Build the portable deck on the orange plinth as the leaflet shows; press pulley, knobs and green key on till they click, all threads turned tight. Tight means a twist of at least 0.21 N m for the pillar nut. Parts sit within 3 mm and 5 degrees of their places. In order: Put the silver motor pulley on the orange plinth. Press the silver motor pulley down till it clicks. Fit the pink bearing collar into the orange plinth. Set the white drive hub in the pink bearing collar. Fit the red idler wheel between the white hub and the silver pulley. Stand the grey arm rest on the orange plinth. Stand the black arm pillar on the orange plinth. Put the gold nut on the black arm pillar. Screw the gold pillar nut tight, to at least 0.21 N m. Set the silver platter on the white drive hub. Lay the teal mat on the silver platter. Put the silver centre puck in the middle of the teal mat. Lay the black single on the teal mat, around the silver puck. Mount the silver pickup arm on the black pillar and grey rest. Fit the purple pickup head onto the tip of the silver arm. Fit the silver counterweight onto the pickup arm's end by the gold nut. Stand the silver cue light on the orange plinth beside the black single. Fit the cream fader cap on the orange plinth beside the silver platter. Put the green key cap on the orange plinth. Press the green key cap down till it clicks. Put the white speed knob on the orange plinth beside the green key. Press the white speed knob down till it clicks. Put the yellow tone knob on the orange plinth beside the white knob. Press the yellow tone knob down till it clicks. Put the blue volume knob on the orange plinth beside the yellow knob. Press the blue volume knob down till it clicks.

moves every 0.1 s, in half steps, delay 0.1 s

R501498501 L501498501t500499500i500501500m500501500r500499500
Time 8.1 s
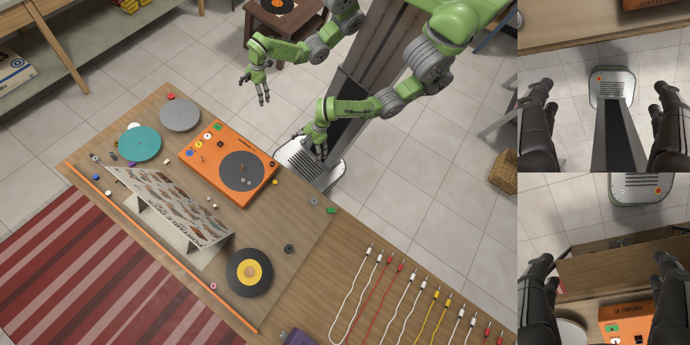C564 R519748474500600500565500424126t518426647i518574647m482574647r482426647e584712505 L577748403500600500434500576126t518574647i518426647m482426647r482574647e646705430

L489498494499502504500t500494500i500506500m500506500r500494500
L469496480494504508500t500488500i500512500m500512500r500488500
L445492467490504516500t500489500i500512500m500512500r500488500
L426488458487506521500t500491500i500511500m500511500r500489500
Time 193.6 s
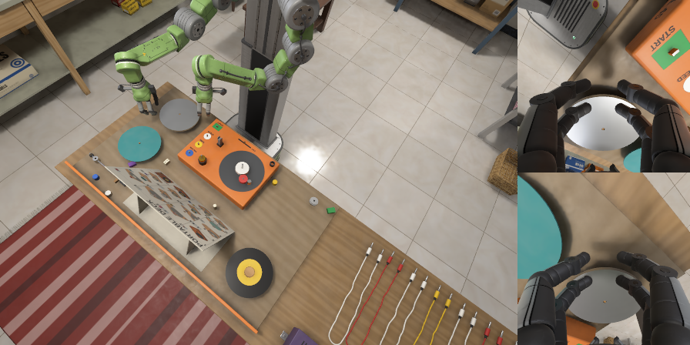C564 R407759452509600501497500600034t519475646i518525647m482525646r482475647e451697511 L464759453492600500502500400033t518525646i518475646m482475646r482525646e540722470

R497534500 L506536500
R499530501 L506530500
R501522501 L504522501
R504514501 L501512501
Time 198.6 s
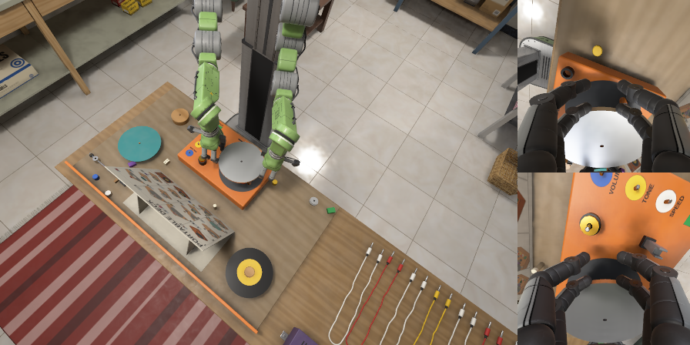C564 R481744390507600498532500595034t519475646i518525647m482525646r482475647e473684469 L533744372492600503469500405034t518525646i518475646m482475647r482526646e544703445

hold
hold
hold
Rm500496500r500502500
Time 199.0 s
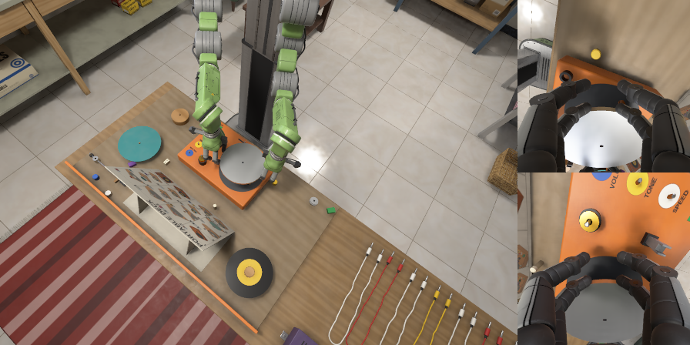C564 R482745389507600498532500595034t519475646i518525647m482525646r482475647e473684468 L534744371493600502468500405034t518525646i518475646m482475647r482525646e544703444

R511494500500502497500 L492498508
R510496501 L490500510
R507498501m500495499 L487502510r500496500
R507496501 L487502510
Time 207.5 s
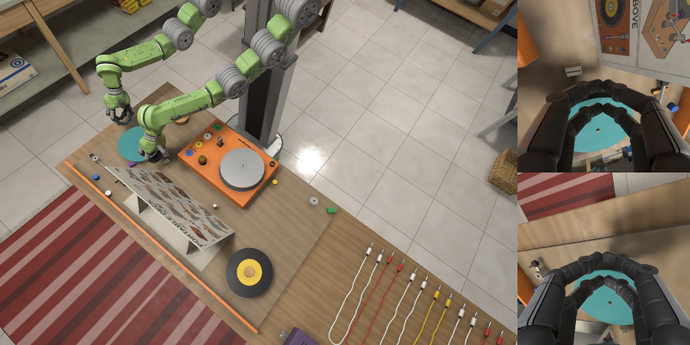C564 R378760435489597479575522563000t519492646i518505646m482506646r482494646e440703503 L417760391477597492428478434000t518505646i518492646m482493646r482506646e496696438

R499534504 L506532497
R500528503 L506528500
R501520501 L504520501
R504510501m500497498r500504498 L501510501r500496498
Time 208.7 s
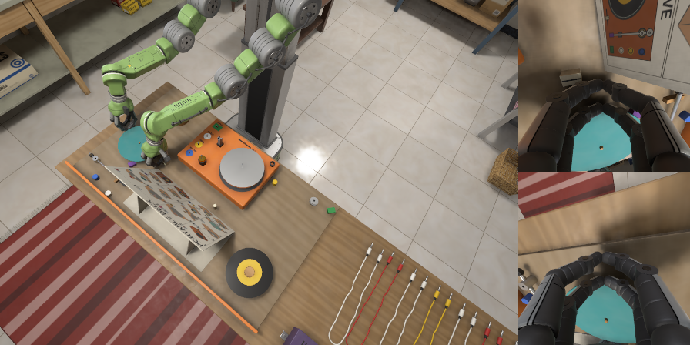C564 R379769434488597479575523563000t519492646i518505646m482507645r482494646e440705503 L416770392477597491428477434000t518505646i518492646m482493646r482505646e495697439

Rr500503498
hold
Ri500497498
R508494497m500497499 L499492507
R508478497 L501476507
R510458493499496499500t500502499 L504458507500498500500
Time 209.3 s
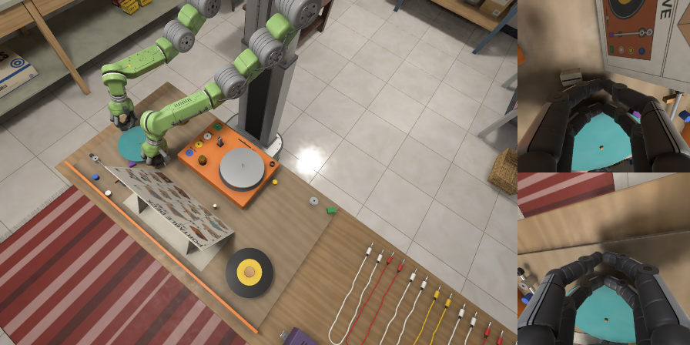C564 R379769434488597479575523563000t519492646i518506646m482507645r482494646e440705503 L416769392477597491428477434000t518505646i518492646m482493646r482505646e495697439

R514438489499494499500 L516440507500494500500
R525430486500492500500 L528430506501492501500
R542432480500490500500 L547430501501490501500
R555438473500488500500 L561438496503490500500
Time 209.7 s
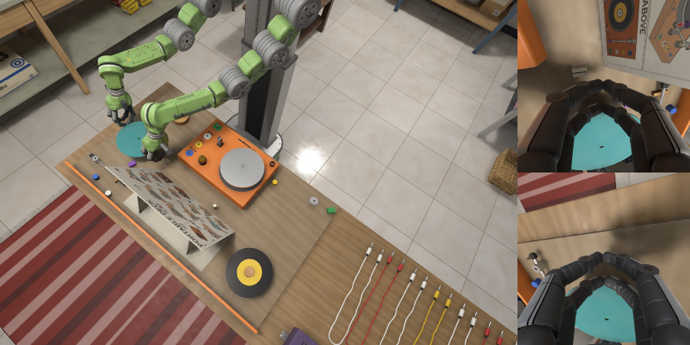C564 R381757432489597478572523566000t519493646i518506646m482507645r482494646e441703503 L420757392477597490431477431000t518505646i518492646m482492646r482505646e499699440

R568448469500488497500 L572450493501490499500t500497499m500503499
R574458466500490497500 L578460490501490499500
R578470467500490497500r500503499 L582468491501490499500r500497499
R581474467500490500500 L583474490501490499500
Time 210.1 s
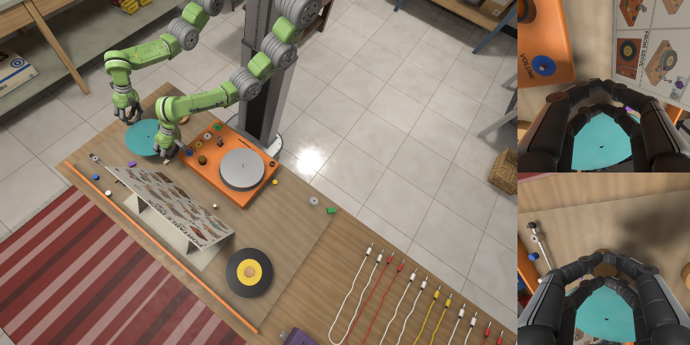C564 R393748427491597477567523571000t519493646i518506646m482507645r482494646e445702501 L435748389478597488436477427000t518505646i518492646m482492646r482505646e508703443

R583480467500488500500 L586480490501490499500
R583482467500488497500 L586484490501488499500
R582486466500488497500e523490489 L586488490503488500500e523508506
R582490466500490497500e523492489 L585490489503490500500e541518510
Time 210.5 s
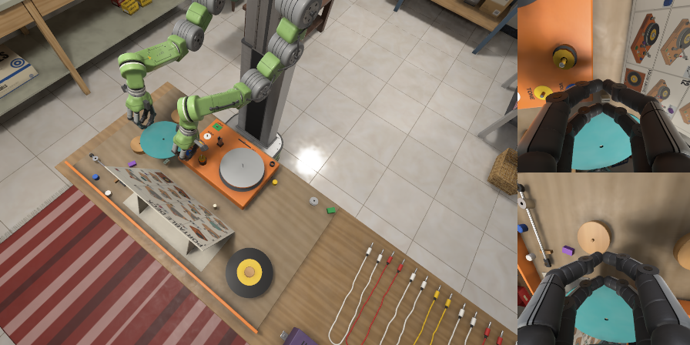C564 R410744419492597477560523576000t519493646i518506646m482506645r482493646e451701500 L455744386480597487443477421000t518505646i518492646m482492646r482505646e520708446

R585494466499490499500e513498490 L585492489500490500500e542514514
R586496467499488499500 L586496490500490500500
R585494466499488499500 L586496490501490499500t500498499
R583496467500488497500 L586498490501490499500
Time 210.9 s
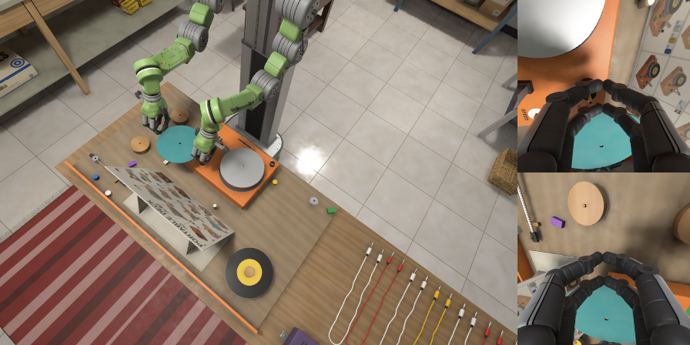C564 R424743414494597477555523580000t519493646i518506646m482506645r482493646e455701499 L471743383480597485448477418000t518505646i518492646m482492646r482505646e528710448

R583498467500490497500 L583498490500488500500
R585498466499490499500 L583498490500488500500
R586498467499490499500 L583498490501490499500
R585498469499488499500 L583498490501490499500
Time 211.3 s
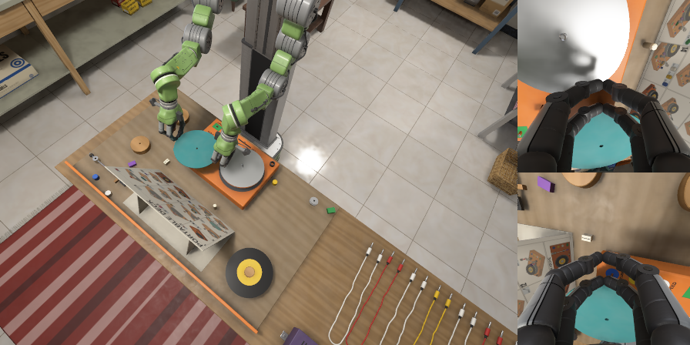C564 R440743407495597476550523584000t519493646i518506646m482506645r482493646e460700495 L489743380481597484454477414000t518505646i518492646m482492646r482505646e535711452

R585498469499488499500 L583498490500490500500
R583498467499488499500 L583498490500490500500
R583496467499488499500i500496499 L583500490500488500500
R585496469500490497500 L583500490501488499500
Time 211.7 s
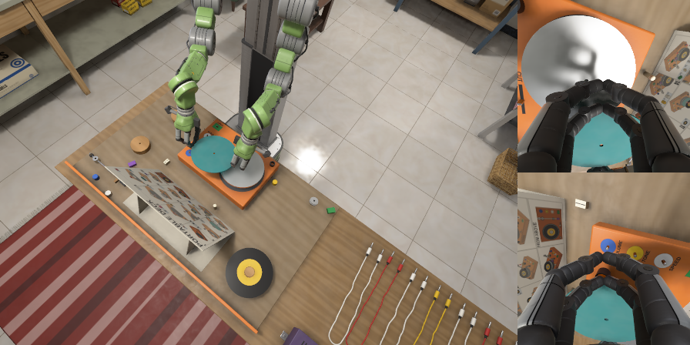C564 R456743400497597476543523588000t519493646i518506646m482507645r482494646e465699491 L507743377482597482460477411000t518505646i518492646m482493646r482505646e541712455

R585498469500490497500 L583500490501490499500m500502499
R583498467499490499500i500496498 L581498490500490500500
R579498472499488499500 L575498493500490500500r500498499
R571498475499490499500 L565500494500492500500
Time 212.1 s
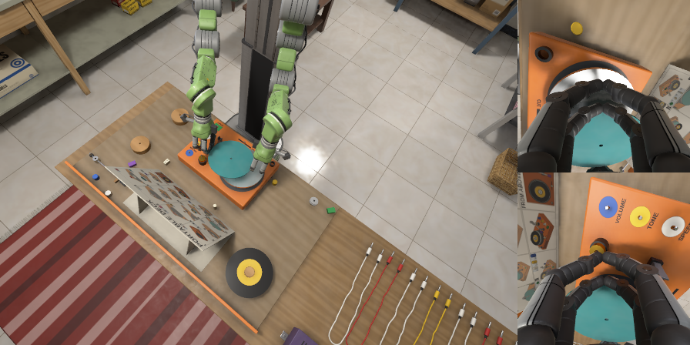C564 R472743393499597476537522590000t519492646i518505646m482507645r482493646e470697485 L524743374484597481467477408000t518505646i518492646m482493646r482505646e544712456

R555506482 L549508496500494500500r500498498
R538510490499496499500 L531512497
R523506497 L513508501
hold
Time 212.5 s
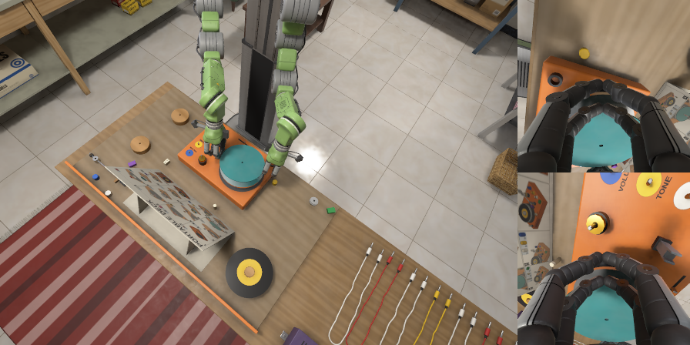C564 R481745390500597476533522592000t519492646i518505646m482507645r482494646e474695481 L534745372484597481471477407000t518505646i518492646m482493645r482506645e546712456

hold
R501498501507500496500 L493500504508500497500
R503500500514500494500 L492504503516500496500
R503500497518500493500 L492506500518500496500
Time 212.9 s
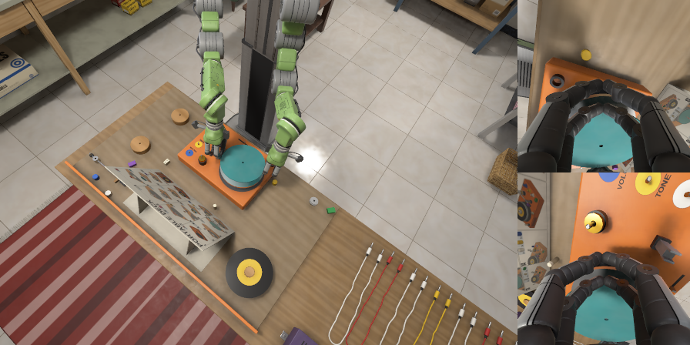C564 R481745390501598479533519592000t519492646i518505646m482507645r482494646e474695480 L534745372486598484470481406000t518505646i518492646m482493645r482506645e546712455

R504502499518500493500 L493506501518500496500
L494502503
L493498504506500500500
Lt500497499r500498499
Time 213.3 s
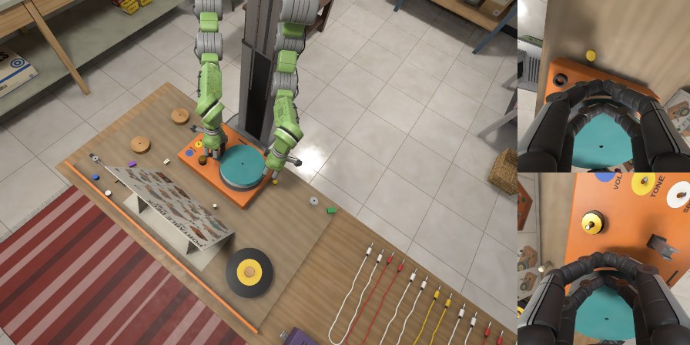C564 R481746389504599489534509594000t519492646i518505646m482507645r482493646e474690474 L534747371489599494470491405000t518505646i518492646m482493645r482506645e545709449

R504496504 L494496508m500501499
hold
hold
Li500504498
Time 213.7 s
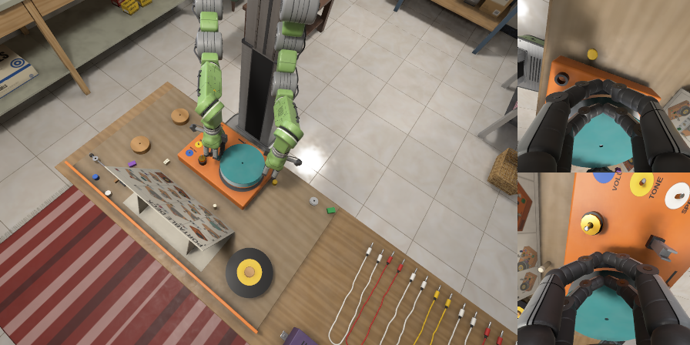C564 R481746390504599489534509594000t519492646i518505646m482507645r482493646e473690474 L534746372489599494470491405000t518505646i518492646m482493645r482506645e545708449

hold
R507498501 L496500504
R508500503 L497502506
hold
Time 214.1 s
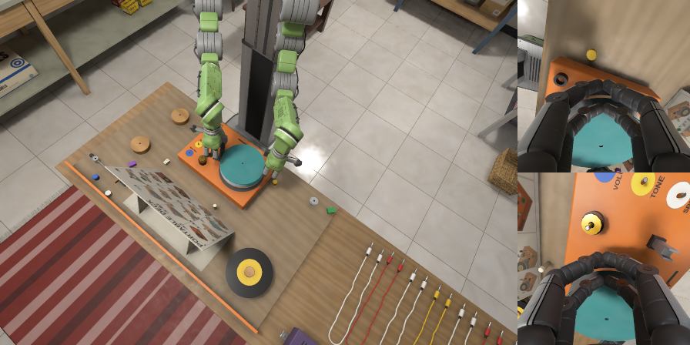C564 R481746389504599489534509594000t519492646i518505646m482507645r482493646e473690474 L534747371489599494470491405000t518505646i518492646m482493645r482506645e545708449

R506500503 L494502506t500498499
R506502503 L494504506i500503499
R504504501 L494506506
R506504503r500504499 L496504504
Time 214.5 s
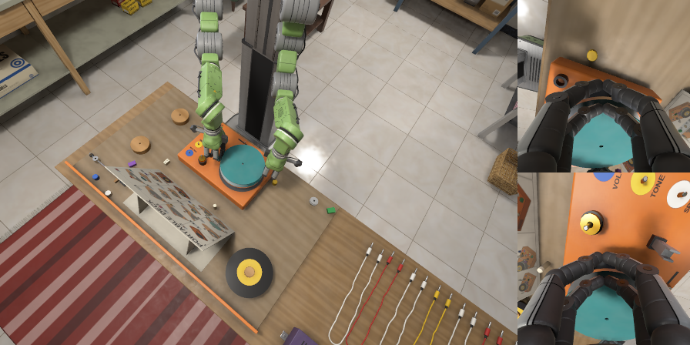C564 R481747389504599489534509594000t519492646i518505646m482507645r482493646e474690474 L534748372489599494470491405000t518505646i518492646m482493645r482506645e545709449

R506504503 L496504504
R506504503 L496504504
R506502503 L494504506
hold
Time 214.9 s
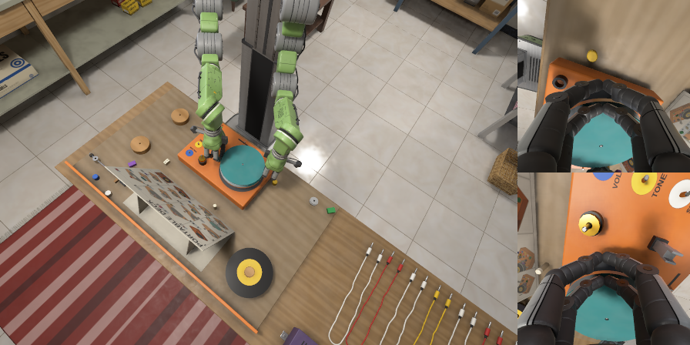C564 R481749389504599489534509594000t519492646i518505646m482507646r482494646e474690474 L534749372488599495470491405000t518505646i518492646m482493645r482506645e546709449

R506498500
hold
hold
R506504503 L496506504
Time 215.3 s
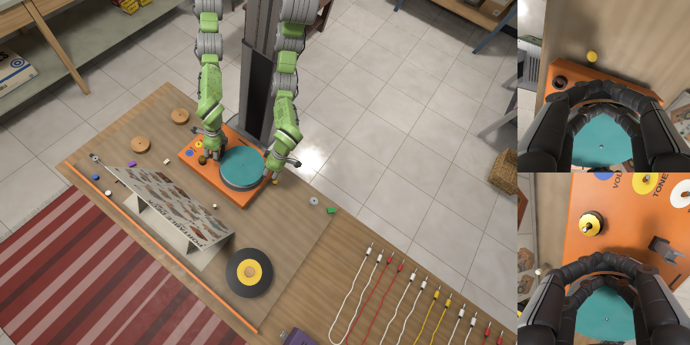C564 R481749389504599489534509594000t519492646i518505646m482507646r482494646e474690474 L534749372489599495470491405000t518505646i518492646m482493645r482506645e545709449

R506510503 L496512504
R506512503 L496514504
R506510503 L494512503
R506510503 L496510504
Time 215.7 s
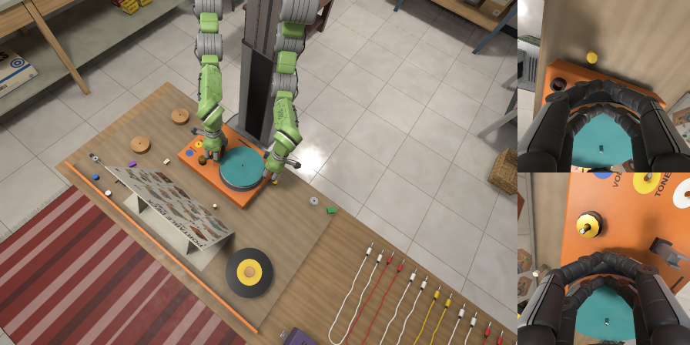C564 R481751389504599489534509594000t519492646i518505646m482507646r482494646e474691474 L534752372489599495470491405000t518505646i518492646m482493645r482506645e546710450

R506508503 L494508506
R506508503 L494508506
R506510503i500495498r500505498 L496510504
R503510503 L499510501i500504498
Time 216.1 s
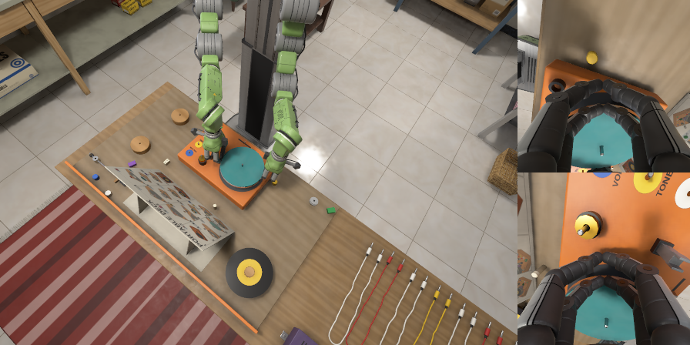C564 R481752389504599488534510594000t519492646i518505646m482506645r482494646e473691474 L534752372488599494470491405000t518505646i518492646m482494644r482506645e546711450

R499510504 L501510501
R496510504 L504508499
R492508506t500502499r500504499 L507506499
R489506506i500497499r500503499 L510502499r500497499
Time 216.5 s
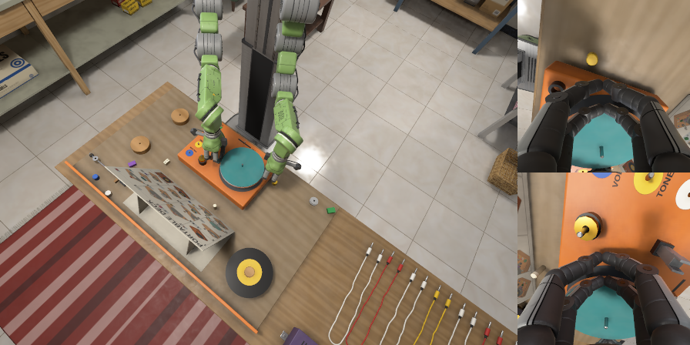C564 R481753390505599488534509594000t519492646i518505646m482507645r482494646e473692474 L535754371488599495470491405000t518505646i518492646m482494644r482507646e546711449

R487500507m500497499 L511498500499500499500
R492496508500500500500 L507496504
hold
Ri500497498 Lr500497499
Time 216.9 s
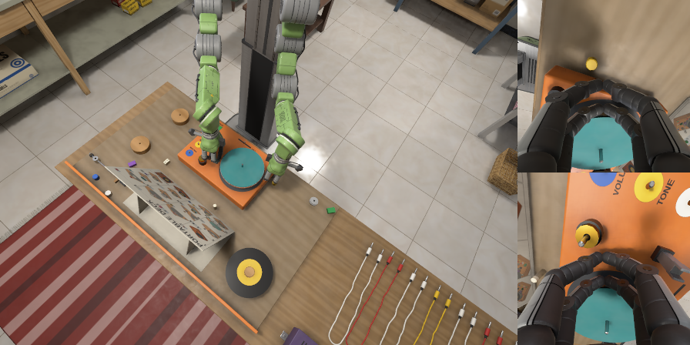C564 R479753390505599489534509594000t519492646i518505646m482507646r482494646e472692475 L537754371488599495470491405000t518505646i518492646m482493645r482506645e546711449

L501498501
Lm500502500
Lr500497499
R499498504 L497498503
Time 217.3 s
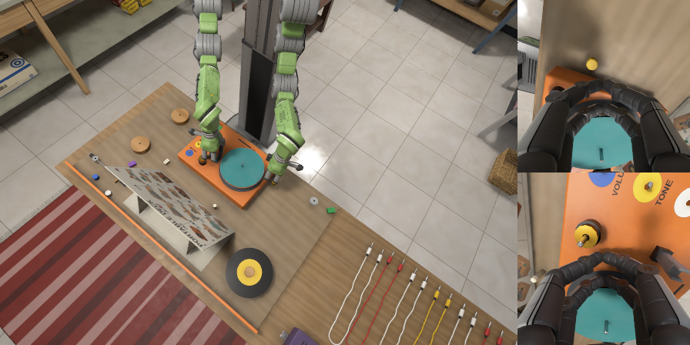C564 R479753390505599489534509594000t519492646i518506646m482507646r482494646e472692475 L537754371488599495470491405000t518505646i518492646m482493645r482506645e546711449

R497498506
Li500503499
L499498504
Ri500496499 Lr500496499
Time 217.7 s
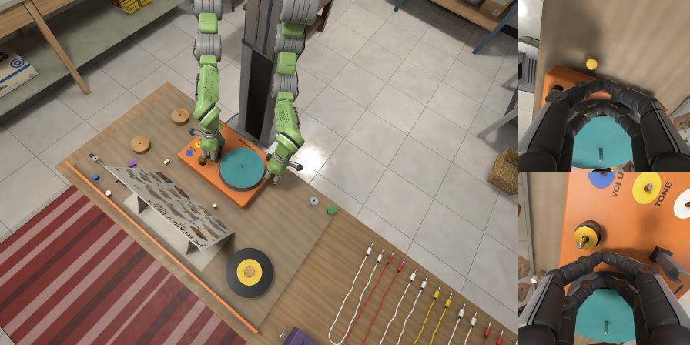C564 R478753391505599489534509594000t519492646i518506646m482507646r482494646e472693475 L537754371488599494470491405000t518505646i518492646m482493645r482506646e546711449

Lm500503499
R500490503e500508497 L500488503t500500499i500502499m500501499r500499499e500508494
R500474503e500510497 L500470503t500509500i500494500m500492500r500508500e500500492
R493460510 L510460499500502500500t500518501i500485501m500483502r500518501
R480452520501500501500 L531460492500508497500t500519501i500482501m500481502r500520501
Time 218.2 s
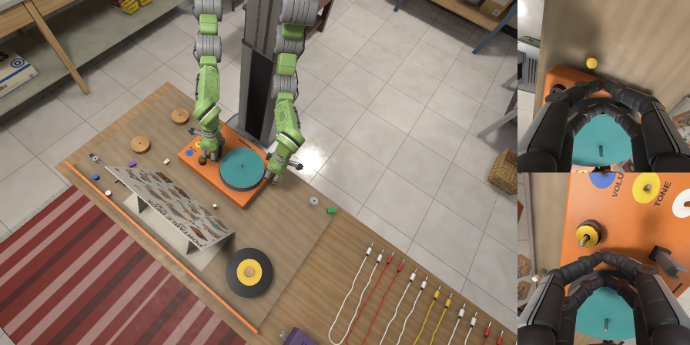C564 R479752391505599489534509594000t519492646i518505646m482507646r482494646e472694475 L537752371488599494470491405000t518507646i518491646m482492645r482507646e546712449

R462468541504500501500 L557480483500514494500i500487501m500487501
R442490558506500503500 L579504472501518493500r500507500
R428508572507500501500 L595524465501520493500i500498500m500499500r500502500
R422516575507500501500 L602530463501522493500
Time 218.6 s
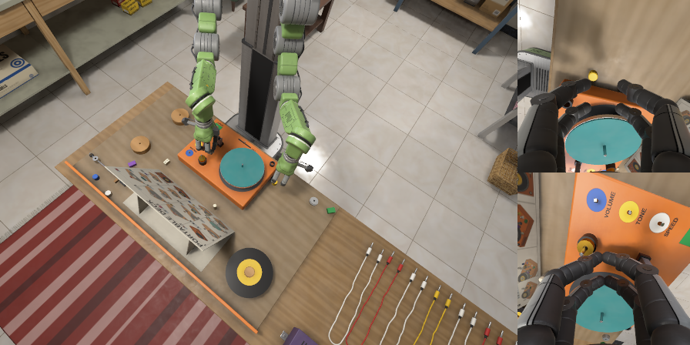C564 R472745397504599490534508594000t519492646i518505646m482507646r482494646e469695480 L547748367491599496462493408034t518525647i518475647m482474647r482526647e548708444

R421516576507500501500 L600532465500522492500
R422518578507500504500 L599530466500522492500t500499500r500499500
R422516578507500504500 L592528467500520492500i500501500
R425516575507500504500 L582524472500516492500m500501500
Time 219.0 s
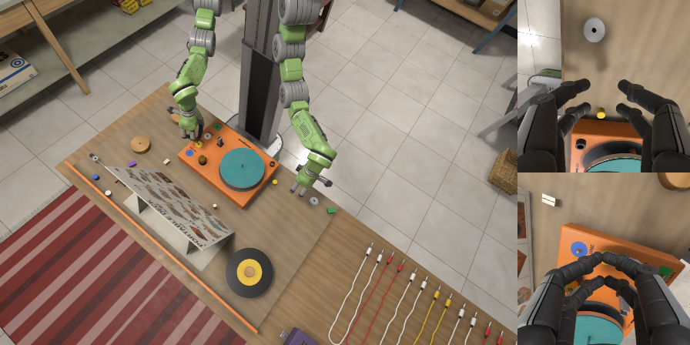C564 R454749414502600494534505594000t519492646i518505646m482507646r482494646e463702495 L570755358495600499446497416035t518525647i518474647m482474647r482526647e557705432

R431514569507500501500 L569520476499514493500r500499500
R438514562507500501500e487492535 L557516480500512494500e513498484
R446512554506500503500 L538512487499508496500
R456510544
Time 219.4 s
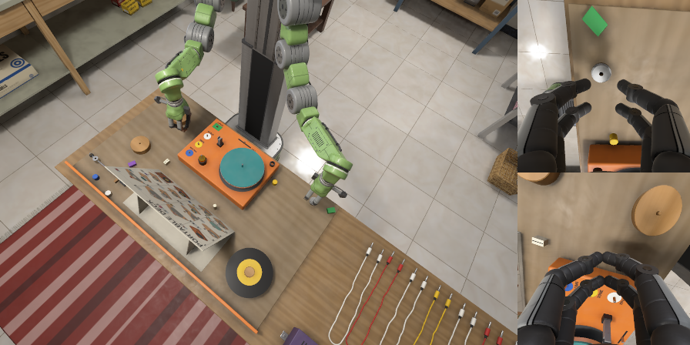C564 R442751426501600498534502594000t519492646i518505646m482507646r482494646e461702501 L583759354499600500439499421034t518525647i518475647m482475647r482525647e561703427

R470506530503500503500 L504500501499502499500
R486502517
hold
hold
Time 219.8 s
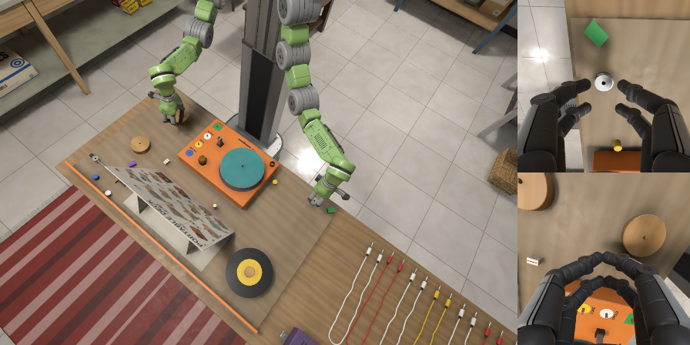C564 R435753432500600499534500594000t519492646i518505646m482507646r482494646e460702505 L585760353500600500437500422034t518525647i518475647m482475647r482525647e561703426

hold
L499516501
L499534501
L499544504
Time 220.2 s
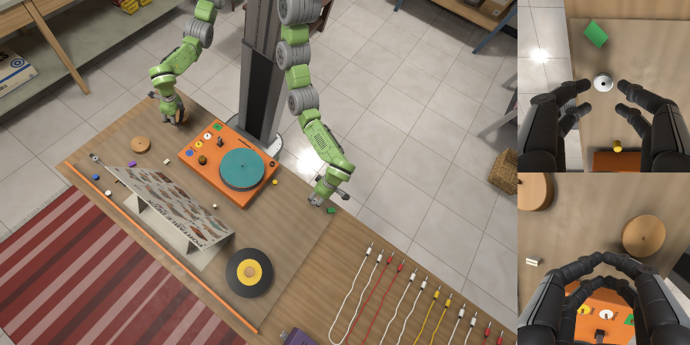C564 R436753432500600500534500594000t519492646i518505646m482507646r482494646e460702505 L585761353500600500437500422034t518525647i518475647m482475647r482525647e561703426

L500542503500498500500
L500536503
L500526503
L500514503
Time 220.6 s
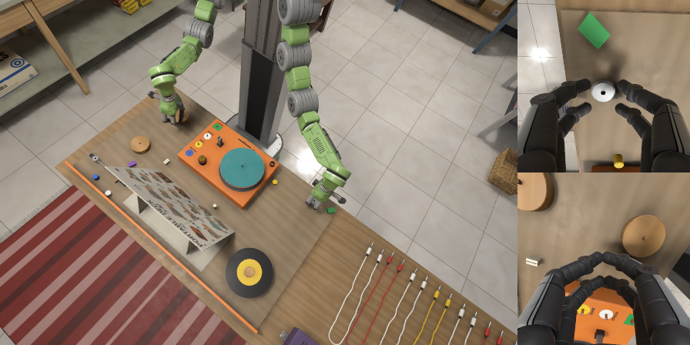C564 R436753432500600500534500594000t519492646i518505646m482507646r482494646e460702505 L585770353500600501438500422034t518525647i518475647m482475647r482525647e561705426

hold
Rm500496499
hold
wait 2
L499498504
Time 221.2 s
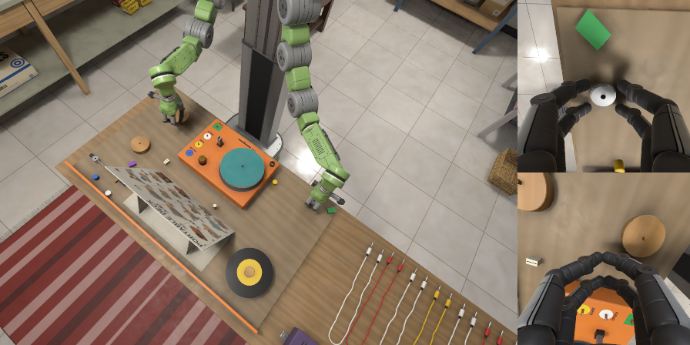C564 R436753432500600500534500594000t519492646i518505646m482507646r482494646e460702505 L585772353500600500438500422034t518525647i518475647m482475647r482525647e561705426

hold
L499496504
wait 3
Lt500494500i500506500m500506500r500495500
L501498501t500488500i500512500m500512500r500489500
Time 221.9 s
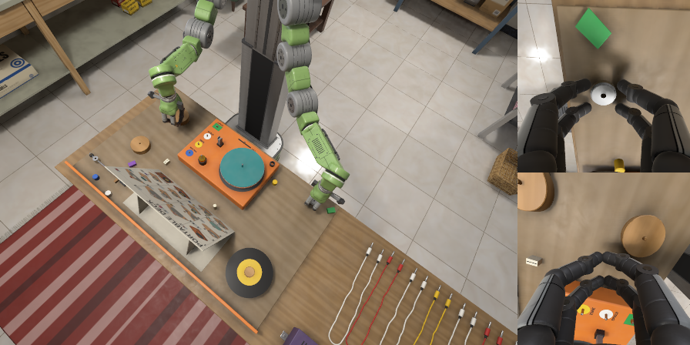C564 R436753432500600500534500594000t519492646i518505646m482507646r482494646e460702505 L585772353500600500438500422034t518525647i518475647m482475647r482525647e561706426

Lt500488500i500512500m500512500r500488500
Lt500496499i500506498m500506498r500494499
Lt500498500i500503500m500502500r500499500
Lt500498499i500503499m500503499r500498499
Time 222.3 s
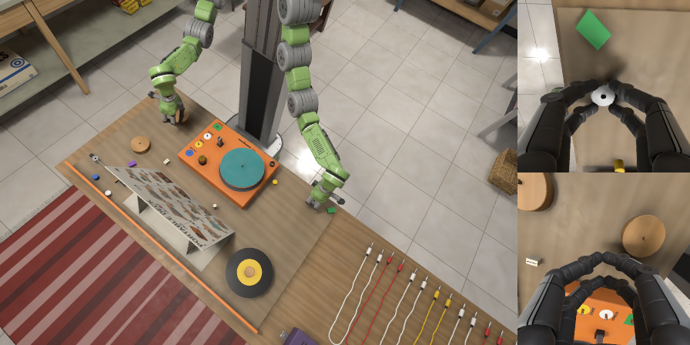C564 R436753432500600500534500594000t519492646i518505646m482507646r482494646e460702505 L585772353500600500438500422011t518513647i518486647m482486647r482514647e561705426

Lt500493498i500509497m500509497r500491497
Lt500489496i500516494m500516494r500484494
Lt500490496i500514494m500515494
Lm500514494
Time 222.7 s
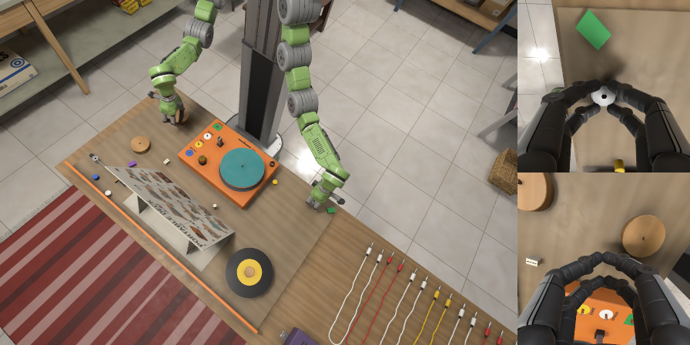C564 R436753432500600500534500594000t519492646i518505646m482507646r482494646e460702505 L585772353500600500438500422005t519510646i518489646m482488646r482513646e561705426

L500490503t499494497i500512495m500512495r500488495
L500472503t499495498i500510496m500510496r500490496
L490454507t499496499i500508497m500508497r500492497
L470444513t499497499i500507497m500507497
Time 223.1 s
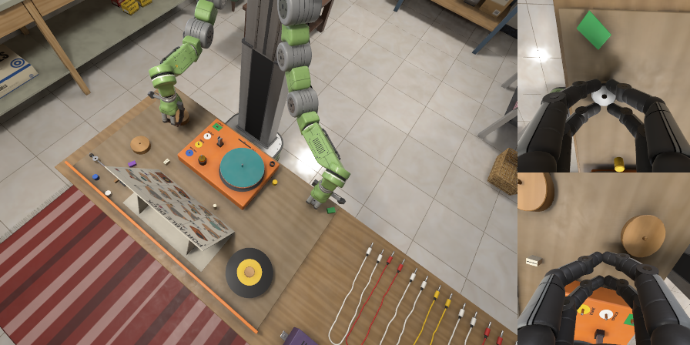C564 R436753432500600500534500594000t519492646i518505646m482507646r482494646e460702505 L585770353500600500438500422005t519510645i518489646m482488646r482513646e561705426

L446448523r500493497
L421456531t500498499i500505498m500505498r500494498
L404462537t500499499i500504498m500504498r500496498
L397464538i500503499m500503499r500496499
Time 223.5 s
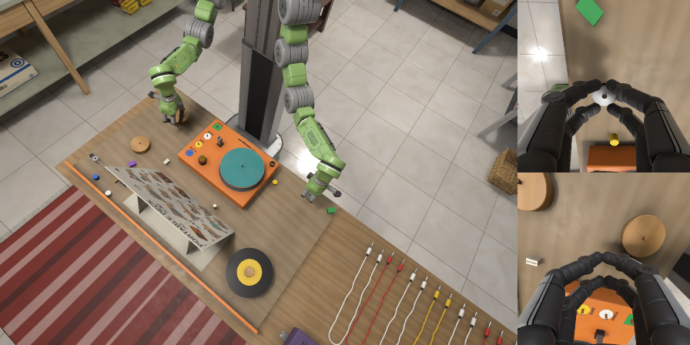C564 R436753432500600500534500594000t519492646i518505646m482507646r482494646e460702505 L573759357500600499438499422005t519510646i518489646m482489646r482513646e555707434

L397466538r500497499
L395466540t499498499i500505498m500505498r500494498
L395466540t499496499i500507497m500507497r500492497
L395466540
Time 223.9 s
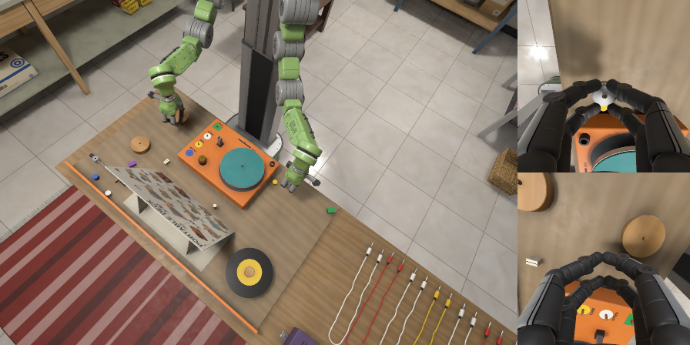C564 R435753432500600500534500594000t519492646i518505646m482507646r482494646e460702505 L555753364500600499438500422005t519510645i518489646m482489646r482513646e549707439

L397466541
L395464540
L397466538t500497499i500506498m500506498r500494498
Rm500497498 L401466537t500498499i500504498m500505498r500495498
